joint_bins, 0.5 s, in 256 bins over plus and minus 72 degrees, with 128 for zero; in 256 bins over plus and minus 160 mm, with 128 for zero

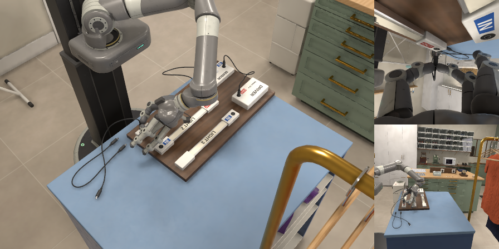R joints -52 77 -74 106 0 87 -16, 433 -148 941, -56 -58 -59, 74 -68 -3, 3, tips 0 -17 160, 30 93 177, 0 10 162, -30 93 177. Torso joints 768. Base. Camera 1172 -621 1988, -46 43 -77, 72 70 -3

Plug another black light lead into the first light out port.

128 131 129 127 130 128 129 0 128 128 128 128 128 128 128 128 128 128 128 128 128 128 128 128
